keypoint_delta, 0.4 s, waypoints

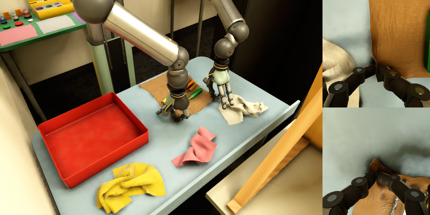R 60 691 638, 5 99 12, -85 -2 53, 0, tips 0 -10 145, 23 88 141, 0 7 147, -23 83 143. L 236 688 766, -2 100 -8, -58 5 82, 0, tips 0 10 146, 23 -81 144, 0 -6 148, -23 -84 143. Base. Camera 714, -1 70 71, 100 2 0

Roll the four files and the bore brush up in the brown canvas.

R497494490503500493504501494t500516493i500502500m500475487r500496501 L500494493505501495511498488t500483492i500503501m500524486r500495497 B500500500
